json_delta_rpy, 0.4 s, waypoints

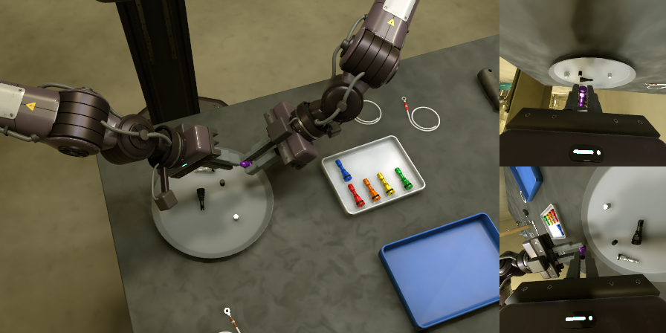R 439 36 98, 2 73 -68, -21 -66 -72, 9. L 440 77 69, 0 -77 -64, 100 0 0, 15. Base. Camera 837 -70 824, -45 17 -88, 32 95 1

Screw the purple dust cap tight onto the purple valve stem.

{"right": {"position": {"x": -0.8, "y": 0.7, "z": 0.2}, "rotation": {"roll": -13.6, "pitch": 37.2, "yaw": -43.1}, "grip": 0.00}, "left": {"position": {"x": 0.3, "y": 0.0, "z": -0.2}, "rotation": {"roll": -0.1, "pitch": 0.1, "yaw": 0.2}, "grip": 0.00}, "base": {"forward": 0.1, "left": 0.0, "turn_left": 0.0}}
